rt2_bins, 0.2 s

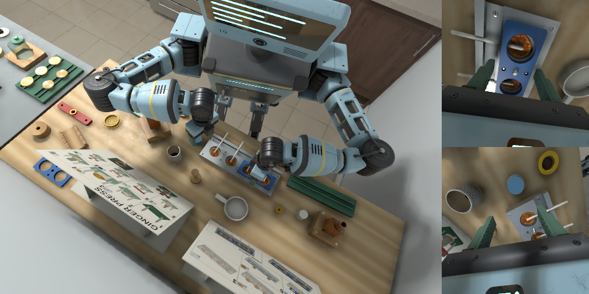R 335 -138 106, 0 -1 -100, -81 59 0, 76. L 414 98 43, 0 0 -100, 94 -35 0, 72. Base. Camera 752 -49 888, -45 -1 -89, -19 98 8

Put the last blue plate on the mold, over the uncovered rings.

0 138 108 128 128 128 72 78 128 128 136 128 128 132 148 128 128 128
